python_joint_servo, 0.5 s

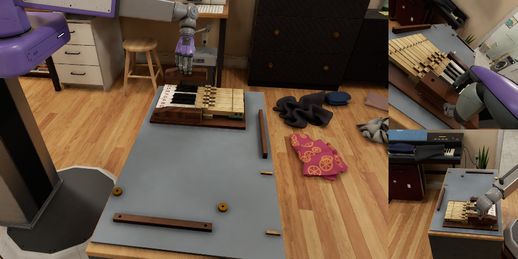R joints -44 74 208 -26 -101 133, 543 348 125, -1 0 -100, 2 -100 0, 29, tips 15 26 122, 21 69 123, 4 69 123, -12 69 120, -28 66 108. Torso joints 688. Base. Camera 699 -758 663, -9 79 -61, 99 12 0
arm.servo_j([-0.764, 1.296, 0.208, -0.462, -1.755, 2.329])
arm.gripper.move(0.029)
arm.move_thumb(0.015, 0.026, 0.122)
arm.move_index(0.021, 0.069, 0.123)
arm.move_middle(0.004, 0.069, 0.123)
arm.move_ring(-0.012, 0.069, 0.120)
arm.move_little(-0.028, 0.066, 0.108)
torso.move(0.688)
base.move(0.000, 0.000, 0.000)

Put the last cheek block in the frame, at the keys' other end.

arm.servo_j([-0.765, 1.280, 0.212, -0.461, -1.741, 2.336])
arm.gripper.move(0.014)
arm.move_thumb(0.016, 0.050, 0.113)
arm.move_index(0.021, 0.055, 0.120)
arm.move_middle(0.004, 0.063, 0.121)
arm.move_ring(-0.013, 0.064, 0.119)
